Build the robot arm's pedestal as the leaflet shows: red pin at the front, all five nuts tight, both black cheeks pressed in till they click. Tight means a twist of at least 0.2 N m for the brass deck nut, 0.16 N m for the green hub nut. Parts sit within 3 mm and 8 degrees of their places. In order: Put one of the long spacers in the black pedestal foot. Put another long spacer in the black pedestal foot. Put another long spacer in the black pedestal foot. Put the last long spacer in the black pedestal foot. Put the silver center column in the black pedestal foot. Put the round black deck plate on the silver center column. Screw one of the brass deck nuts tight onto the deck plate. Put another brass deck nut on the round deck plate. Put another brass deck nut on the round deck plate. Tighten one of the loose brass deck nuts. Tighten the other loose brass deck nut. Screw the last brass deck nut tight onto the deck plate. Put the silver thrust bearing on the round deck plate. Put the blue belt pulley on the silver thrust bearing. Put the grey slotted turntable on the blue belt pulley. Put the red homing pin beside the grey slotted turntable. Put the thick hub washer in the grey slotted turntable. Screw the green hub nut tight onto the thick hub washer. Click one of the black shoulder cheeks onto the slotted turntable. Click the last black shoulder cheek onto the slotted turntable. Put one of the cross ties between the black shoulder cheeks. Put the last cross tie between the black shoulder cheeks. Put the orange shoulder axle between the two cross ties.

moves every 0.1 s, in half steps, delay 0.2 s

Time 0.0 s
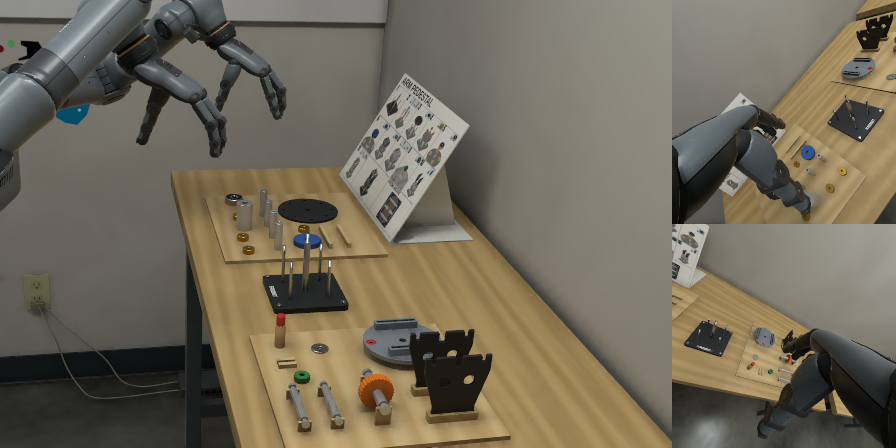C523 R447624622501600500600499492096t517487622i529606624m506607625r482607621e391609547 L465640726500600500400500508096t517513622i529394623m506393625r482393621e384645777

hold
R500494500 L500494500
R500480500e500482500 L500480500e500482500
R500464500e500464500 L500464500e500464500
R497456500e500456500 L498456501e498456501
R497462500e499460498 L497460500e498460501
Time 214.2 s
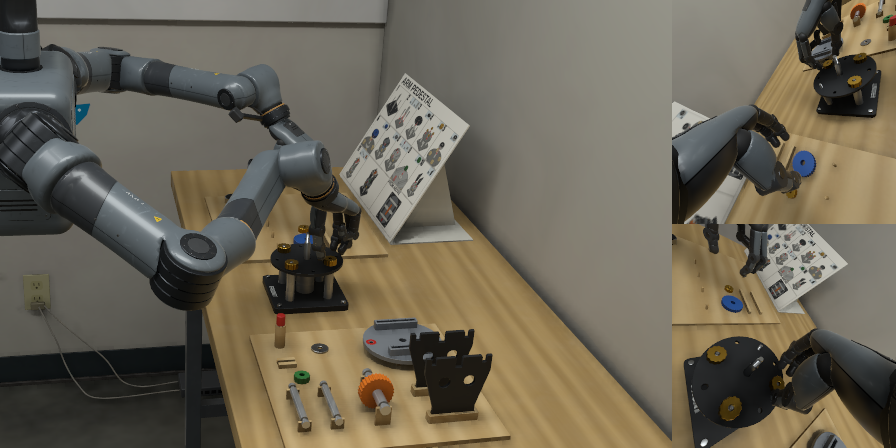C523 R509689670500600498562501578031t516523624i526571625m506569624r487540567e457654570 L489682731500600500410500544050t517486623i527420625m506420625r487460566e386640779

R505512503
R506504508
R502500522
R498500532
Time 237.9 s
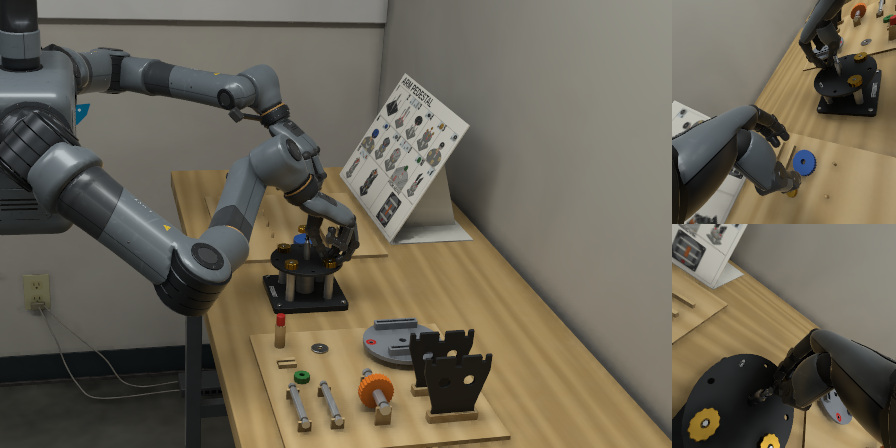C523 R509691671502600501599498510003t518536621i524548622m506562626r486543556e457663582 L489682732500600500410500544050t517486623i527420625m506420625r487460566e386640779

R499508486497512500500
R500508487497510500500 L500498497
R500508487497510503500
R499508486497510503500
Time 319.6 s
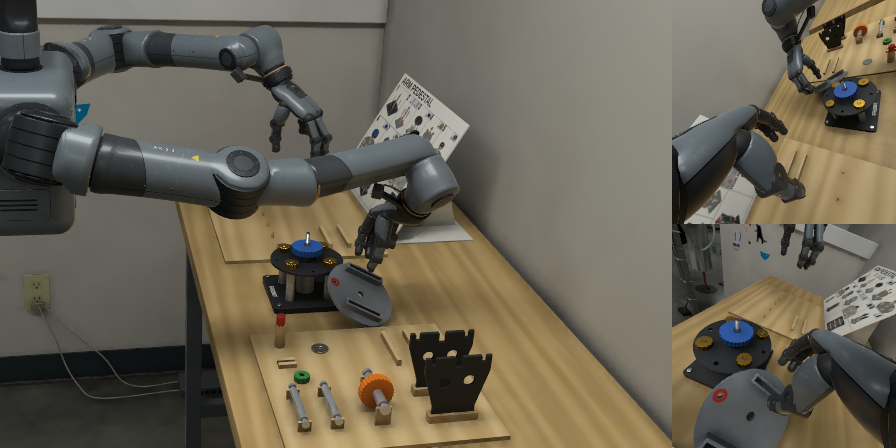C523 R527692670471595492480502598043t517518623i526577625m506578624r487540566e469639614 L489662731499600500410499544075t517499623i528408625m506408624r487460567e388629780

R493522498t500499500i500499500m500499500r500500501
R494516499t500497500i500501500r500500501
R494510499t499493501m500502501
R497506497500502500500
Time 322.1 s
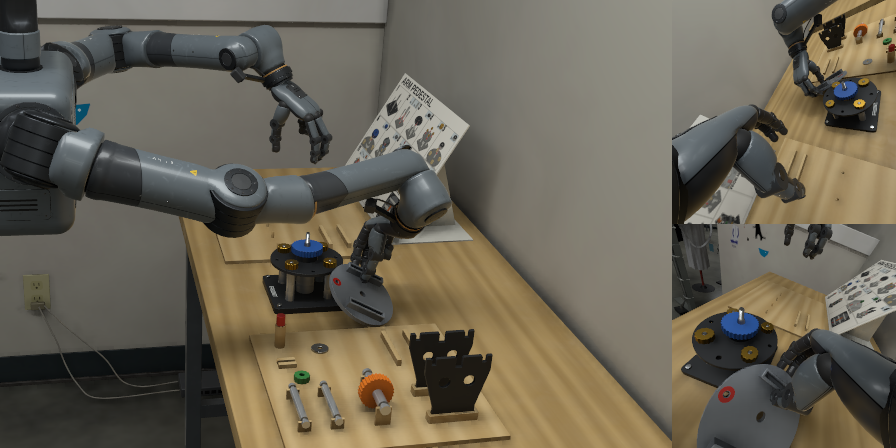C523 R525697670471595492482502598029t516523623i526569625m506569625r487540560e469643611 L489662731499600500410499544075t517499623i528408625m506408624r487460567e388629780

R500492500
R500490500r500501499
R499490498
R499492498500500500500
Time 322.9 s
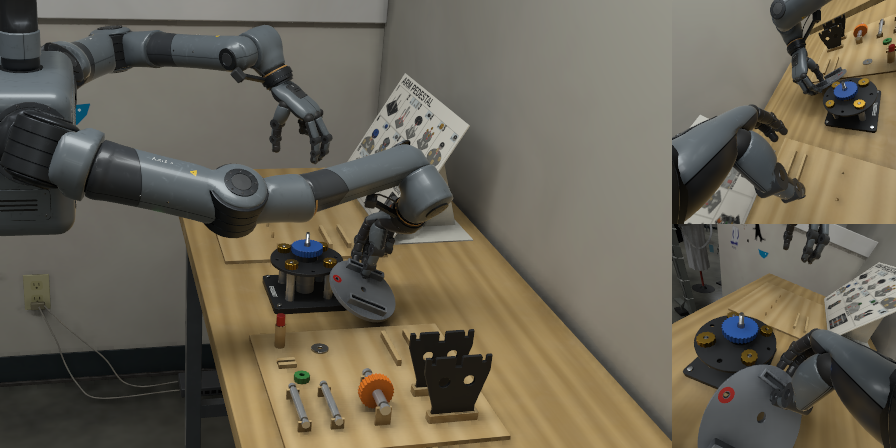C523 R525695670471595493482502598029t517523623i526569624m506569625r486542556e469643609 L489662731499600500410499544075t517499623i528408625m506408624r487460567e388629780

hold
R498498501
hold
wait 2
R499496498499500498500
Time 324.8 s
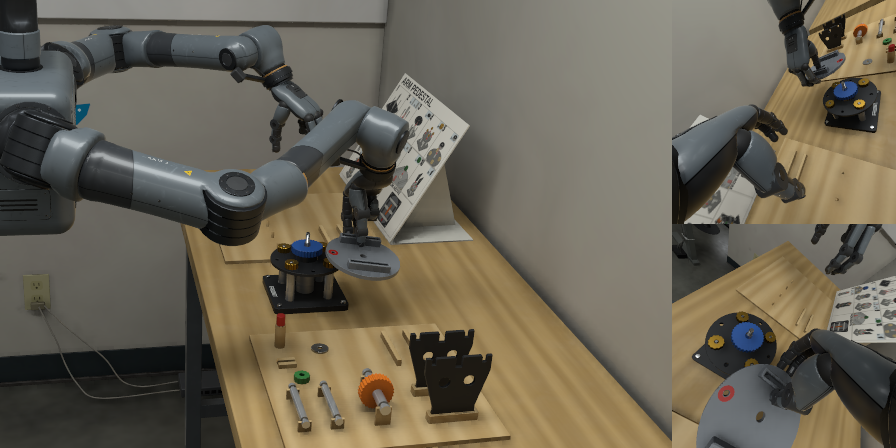C523 R520679671509596473479529593029t517523623i526569624m506569625r486543556e470638594 L489662731499600500410499544075t517499623i528408625m506408624r487460567e388629780

R465488521494498492500
R460492527496498495500
R457496530
R456498531
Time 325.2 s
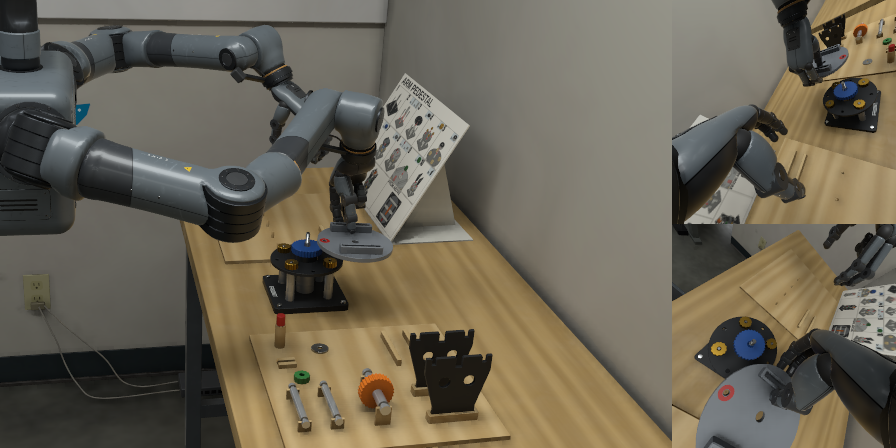C523 R514676674518593468480535591029t517523623i526569624m506568625r486543556e470638593 L489662731499600500410499544075t517499623i528408625m506408624r487460567e388629780

R454500532
R454500532
R456500531e500498510
R459500528
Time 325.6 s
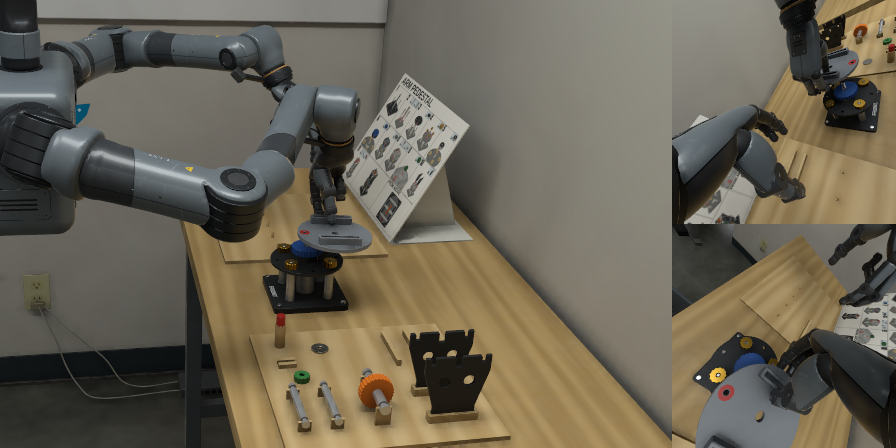C523 R505676682518593468480535591029t517523623i526569624m506568625r486543556e470639596 L489662731499600500410499544075t517499623i528408625m506408624r487460567e388629780

R465498523
R471500518
R482500512
R489498506
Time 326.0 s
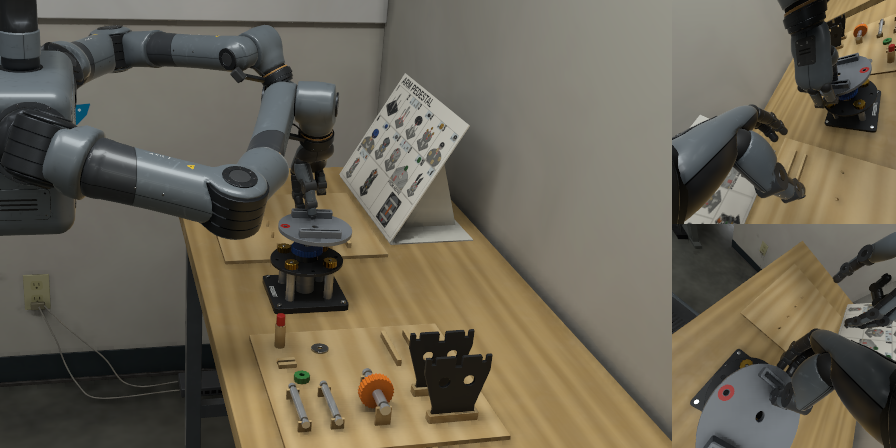C523 R497677688518593468480535591029t517523623i526569624m506568625r486543556e470639598 L489662731499600500410499544075t517499623i528408625m506408624r487460567e388629780

R494498502
hold
hold
hold
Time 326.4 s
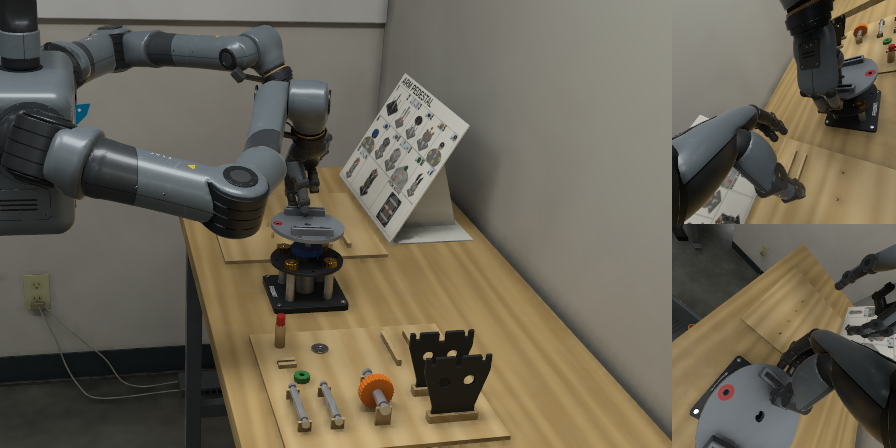C523 R495677689518593468480535591029t517523623i526569624m506568625r486543556e470639599 L489662731499600500410499544075t517499623i528408625m506408624r487460567e388629780

hold
R500500500500498497500
R499502498499498496500
R499504498499496496500
R499506498499496496500
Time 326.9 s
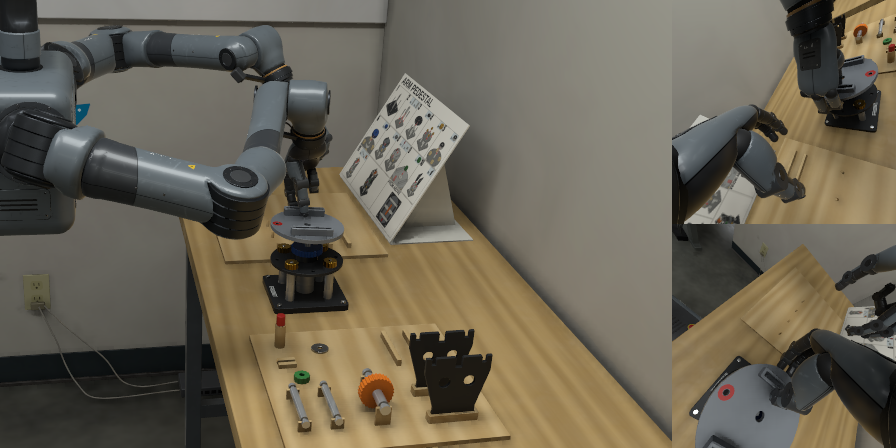C523 R495677689519593469479535591029t517523623i526569624m506568625r486543556e470639599 L489662731499600500410499544075t517499623i528408625m506408624r487460567e388629780

R499506498499496496500
R499504498497496497500
R498504501
R498504501
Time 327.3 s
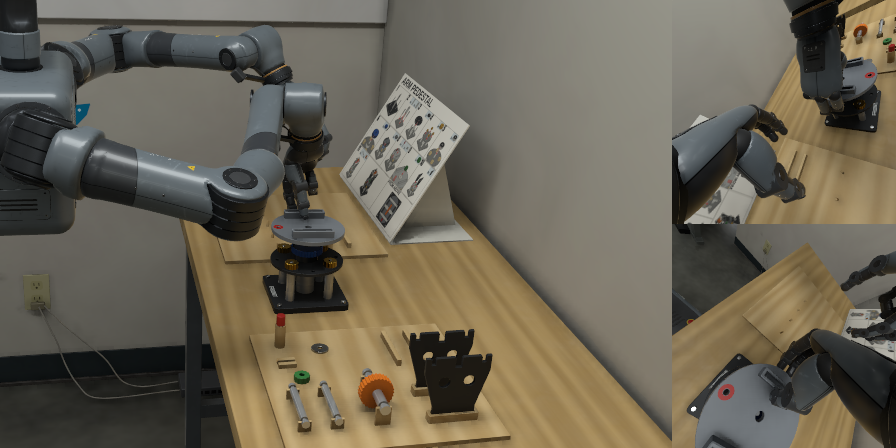C523 R495678689523592469478536591029t517523623i526569624m506568625r486543556e470639598 L489662731499600500410499544075t517499623i528408625m506408624r487460567e388629780

R500508500
R500512500
R499516498
R499516498
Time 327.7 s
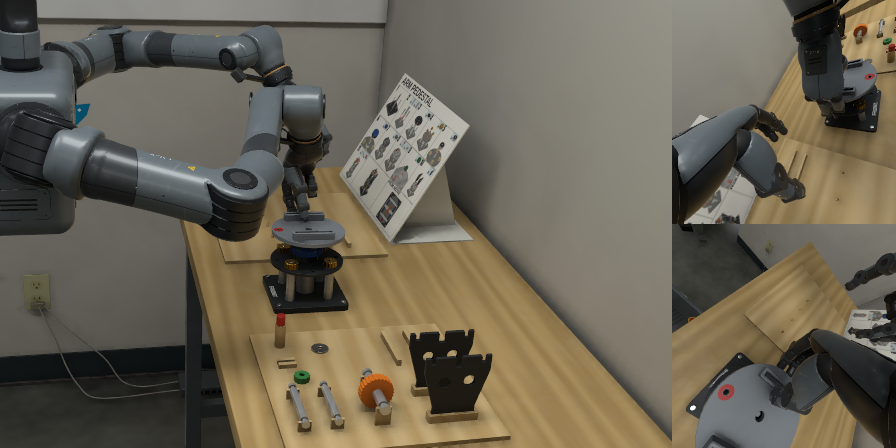C523 R495680689523592468477537590029t517523623i526569624m506568625r486543556e470640599 L489662731499600500410499544075t517499623i528408625m506408624r487460567e388629780

R500516500
R498516501
R498512501
R500508500
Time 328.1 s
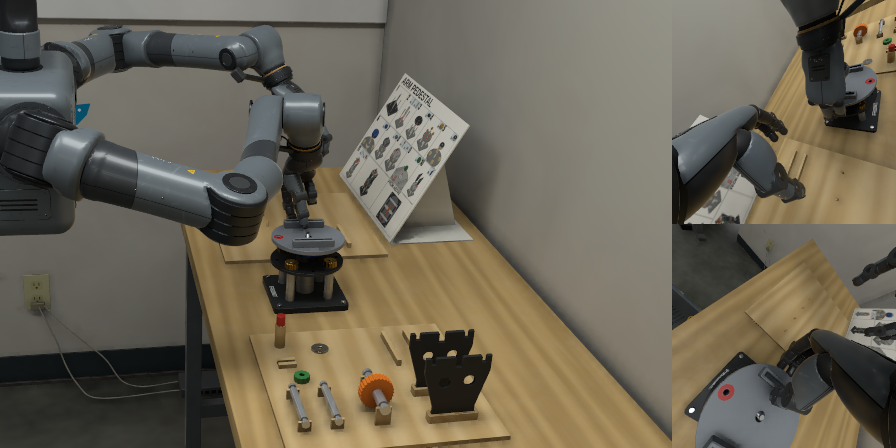C523 R495684689523592468477537590029t517523623i526569624m506568625r486543556e469642598 L489662731499600500410499544075t517499623i528408625m506408624r487460567e388629780

hold
hold
hold
R499498498502500499500t500508499i500496500m500496499
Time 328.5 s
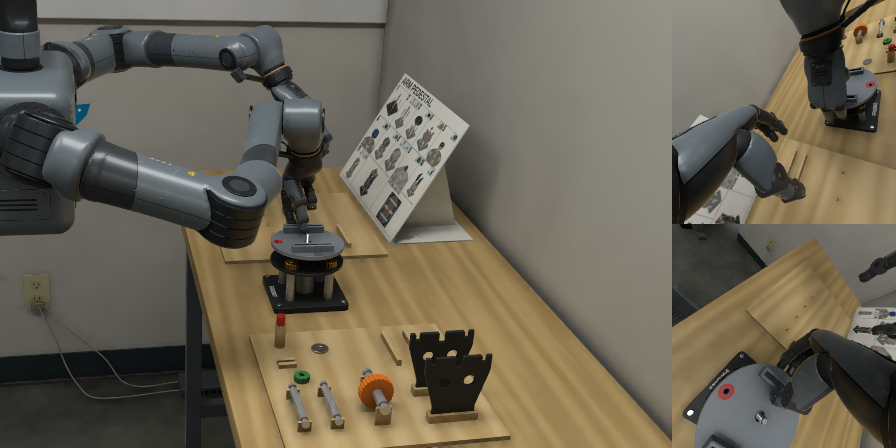C523 R495686689523592468477537590029t517523623i526569624m506568625r486543556e469643598 L489662731499600500410499544075t517499623i528408625m506408624r487460567e388629780

Rt500501500i500499500m500499500
Rt500499500i500501500m500501500
R500500500t500498500i500501500m500502500
Rt500498500i500502500m500502500
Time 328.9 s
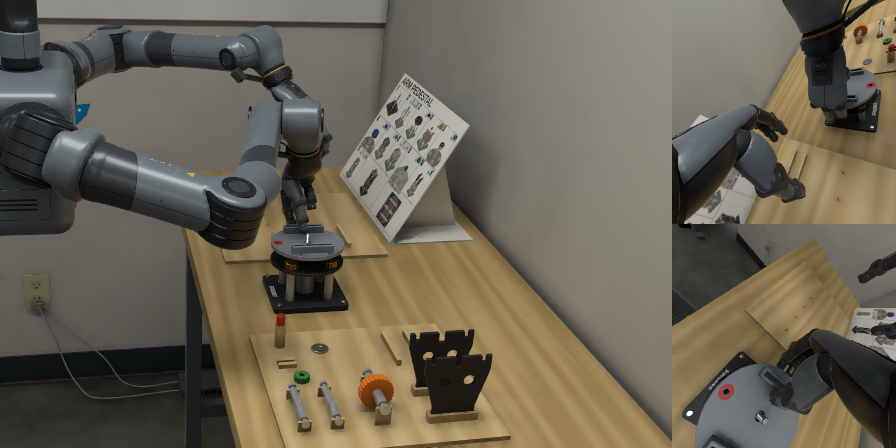C523 R495686689524592469477536590033t517521624i526571625m506570625r486543556e469643598 L489662731499600500410499544075t517499623i528408625m506408624r487460567e388629780

Rt500498500i500503500m500503500
Rt500495500i501506500m500506500r500499504
Rt500496500r500498506
Ri500503500r500498508
hold
Rr500500504
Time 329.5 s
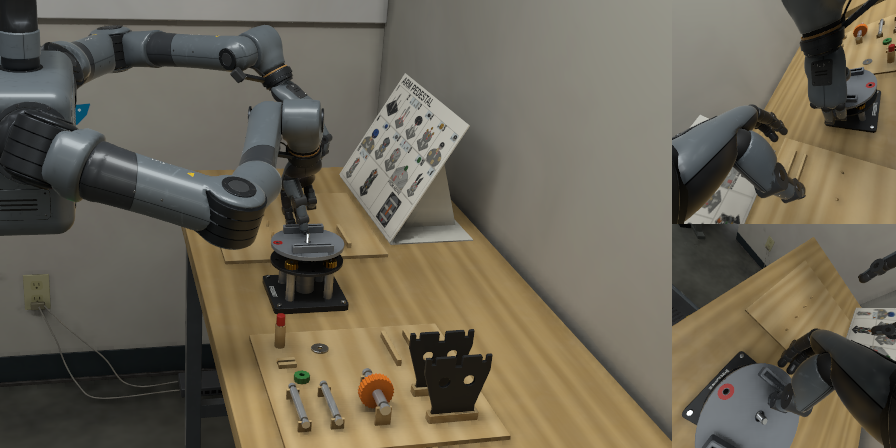C523 R495686689524592469477536590043t517517624i526576625m506576625r487541561e469643598 L489662731499600500410499544075t517499623i528408625m506408624r487460567e388629780

Rr500500503
R498488501
R498470501
R498458501
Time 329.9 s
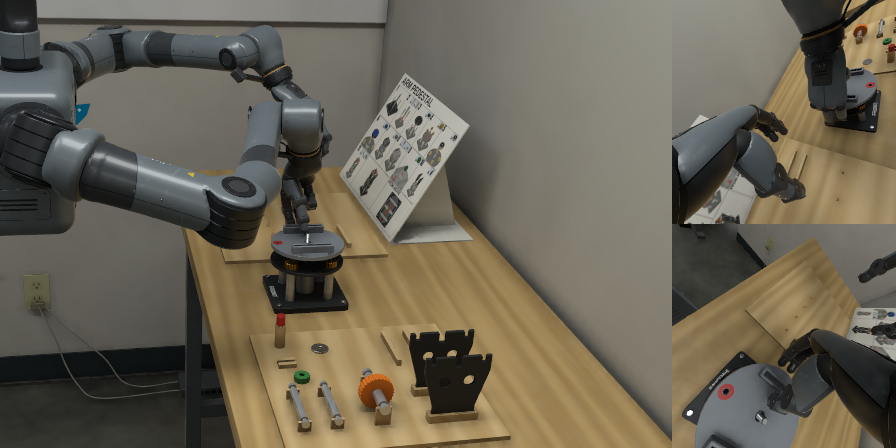C523 R495685689524592469477536590044t517517624i526577625m506576625r487540566e469642598 L489662731499600500410499544075t517499623i528408625m506408624r487460567e388629780

R498454501
R500462500
R500482500
hold
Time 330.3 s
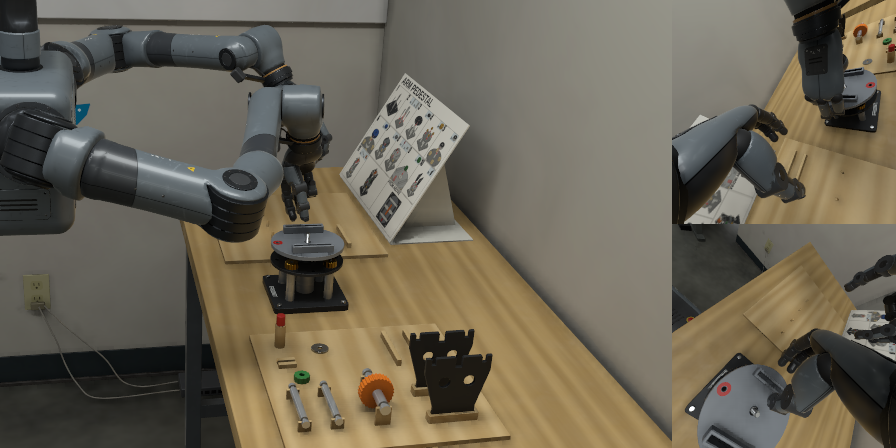C523 R495676689524592469477536590044t517517624i526577625m506576625r487540567e470639599 L489662731499600500410499544075t517499623i528408625m506408624r487460567e388629780

hold
R499486493t500503500i500496500m500496500
R498474481501500502500t500505500i499494500m500494500
R498470463504498505500t500505500i499494500
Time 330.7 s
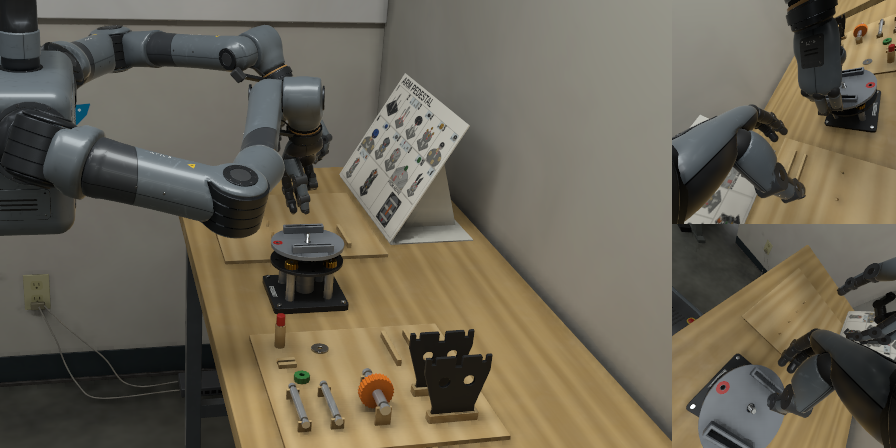C523 R495675689524592469477536590044t517517624i526577625m506576625r487540567e470638599 L489662731499600500410499544075t517499623i528408625m506408624r487460567e388629780

R497480446506498508500t500505500i500496500m500496500
R496496426510498510500t500501500
R497510410512498511500t500505499i500496499m500496499r500500499
R496518397512498511500t500502500i500499500m500499500r500499500e464514393
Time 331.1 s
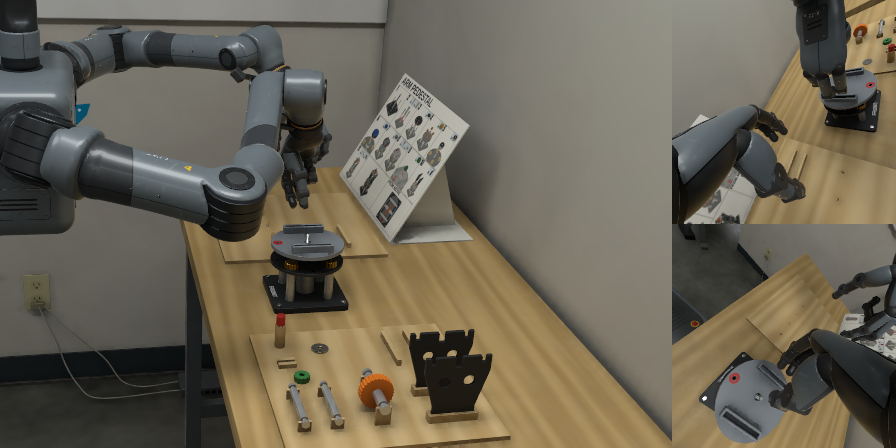C523 R494670680521594473475532591032t517522624i526570625m506570625r487540567e468639587 L489662731499600500410499544075t517499623i528408625m506408624r487460567e388629780

R495522393512498511500r500500501
R494522391513498513500m500501500r500500501
R494522391513498513500
R494522391513498513500
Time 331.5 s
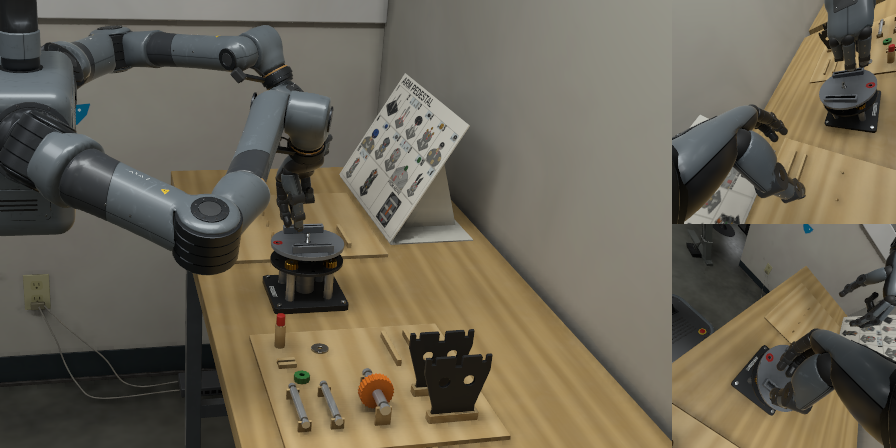C523 R492674659514597482471521593028t517524624i525569625m506568625r487540567e458642564 L489662731499600500410499544075t517499623i528408625m506408624r487460567e388629780

R494522394513498513500
R496522403510498512500
R497524417509500511500
R498540437508500509500
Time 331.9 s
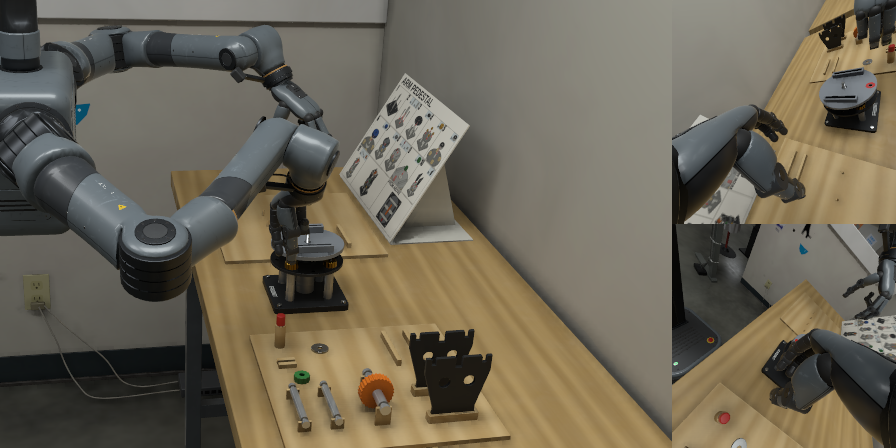C523 R489679636506600493468509594029t517524624i526569625m506569625r487540567e443641547 L489662731499600500410499544075t517499623i528408625m506408624r487460567e388629780

R499556454505500506500e470502478
R499554473e484502490
R500540487501500502500
R499522496
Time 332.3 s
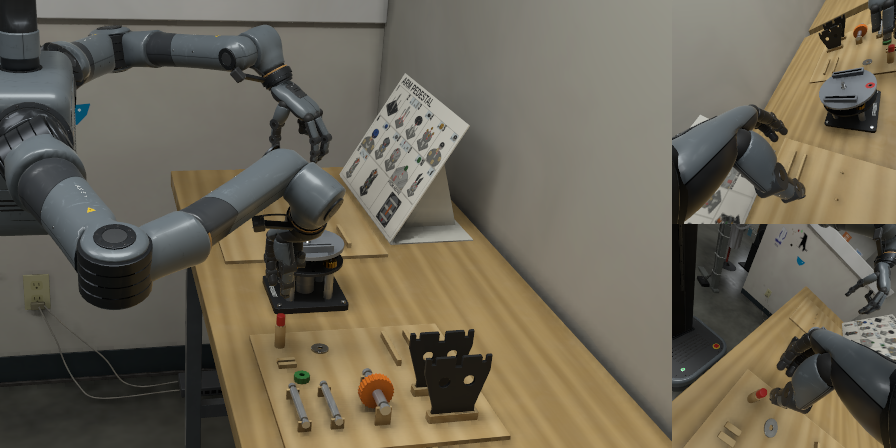C523 R488688624500600498468502595029t517524624i526569625m506569625r487540567e436640541 L489662731499600500410499544075t517499623i528408625m506408624r487460567e388629780

hold
hold
hold
hold
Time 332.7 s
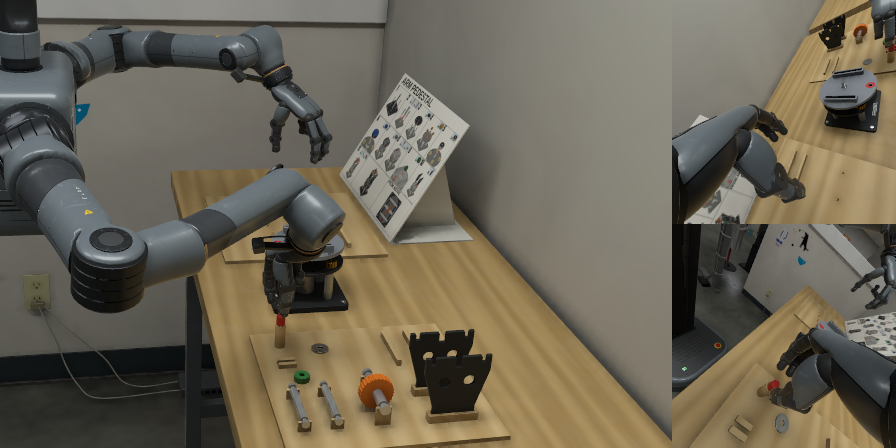C523 R488692623500600499468501595029t517524624i526569625m506569625r487540567e436641541 L489662731499600500410499544075t517499623i528408625m506408624r487460567e388629780

R501512502t500506500i499494500m500495500
R501526502
R500532500i499494500m500495500
R500528500t500505500i499493500m500495500
R500518500t500505500i499494500m500495500
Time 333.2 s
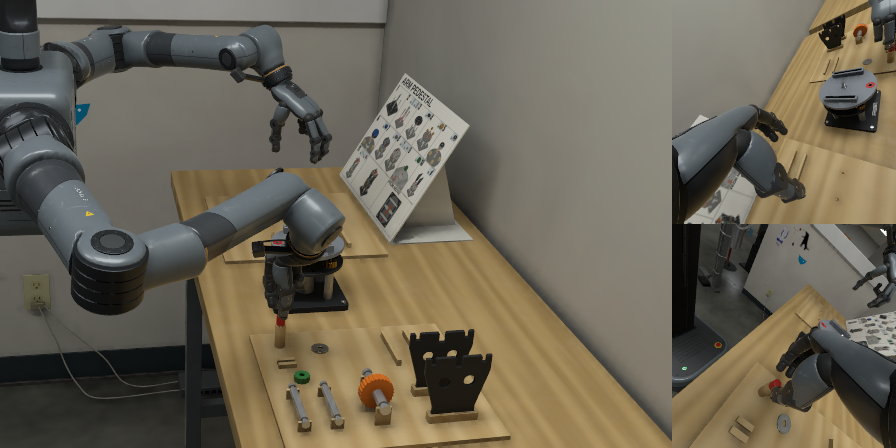C523 R488696623500600498468501595019t517529624i525564625m506565625r487540567e436643542 L489662731499600500410499544075t517499623i528408625m506408624r487460567e388629780

Ri499493500m500495500
Rt500505500i499493500m500495500
Rt499500500i500498500m500495500
Rt500504499i500496499m500498499r500500499
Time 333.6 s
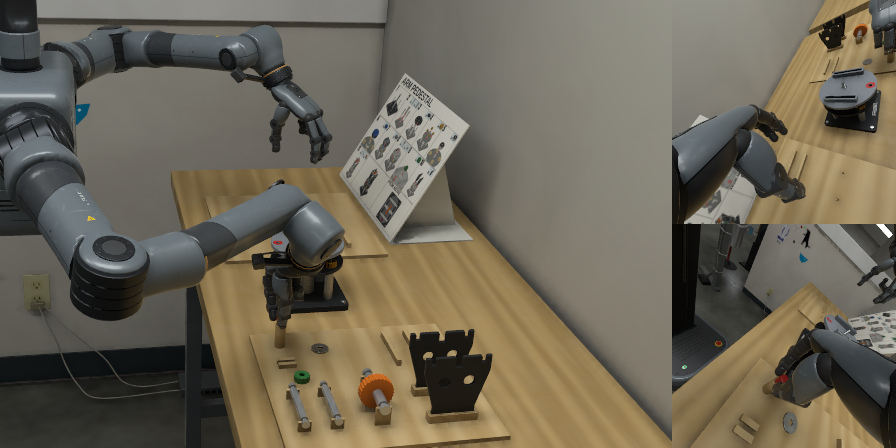C523 R488699623500600499468501595009t517533624i524557626m506560625r487540567e436644542 L489662731499600500410499544075t517499623i528408625m506408624r487460567e388629780

R500500500t501510496i500494497m500497497r500500498
Rt502516495i499492497m500495497r500500497
Rt501513496i500494497m500495498r500500497
Rt501511497m500495498r500500497
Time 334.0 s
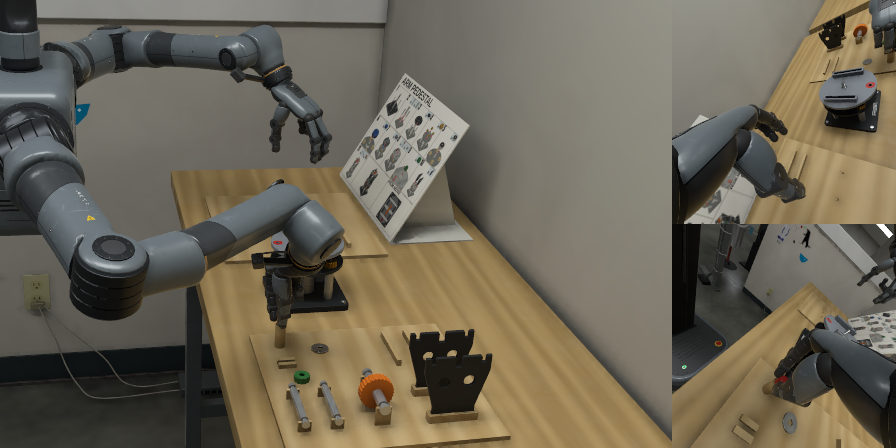C523 R488699623500600498468501595006t517534624i524555625m506558624r487540566e436644542 L489662731499600500410499544075t517499623i528408625m506408624r487460567e388629780

Rr500500497
Rt501511496i499494498m500494497r500500497
Rt501512496r500500497
R500496500r500500497
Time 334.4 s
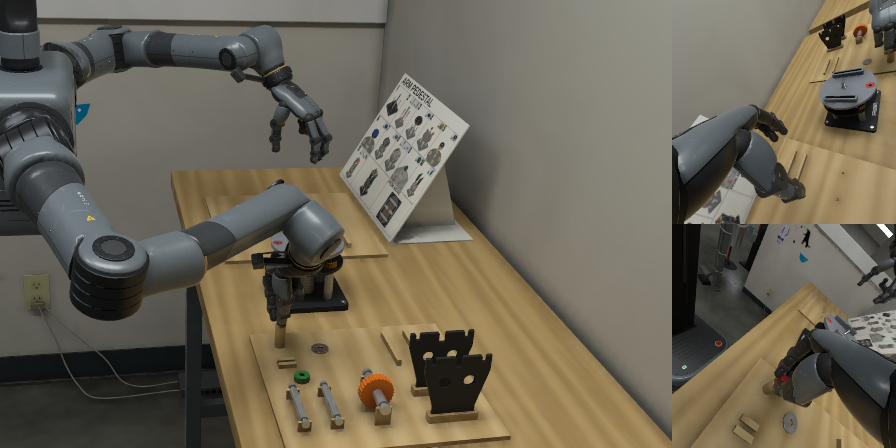C523 R488699623500600498468501595006t517535623i524555625m506558625r487540562e436644542 L489662731499600500410499544075t517499623i528408625m506408624r487460567e388629780

R500482500
R500464500r500501498
R500446500
R501434504
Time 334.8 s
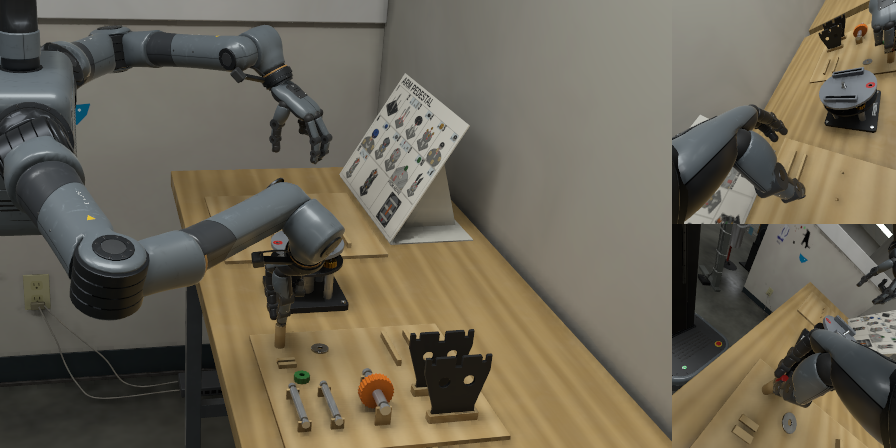C523 R488696623500600499468501595006t517535623i524555625m506558624r487540559e436643541 L489662731499600500410499544075t517499623i528408625m506408624r487460567e388629780

R500446513500504500500r500501498
R500464526500508500500
R501472543498514501500t502510497m500495498r500501499
R501468558500520500500
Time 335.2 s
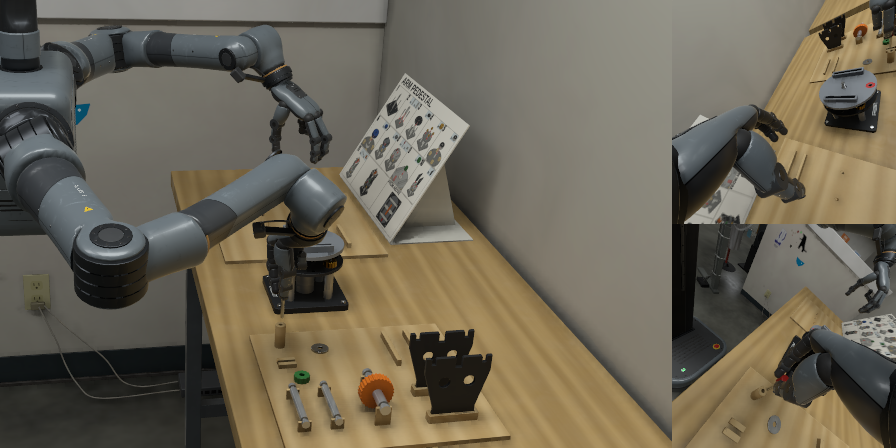C523 R489685625500600498470502595006t517535623i524555625m506558624r487542557e437640542 L489662731499600500410499544075t517499623i528408625m506408624r487460567e388629780

R499460575500526500500
R495454586501530502500t501511497r500501500
R492450592500532500500t501512496m500494497
R490450593500532500500t501514496i499492497m500493497
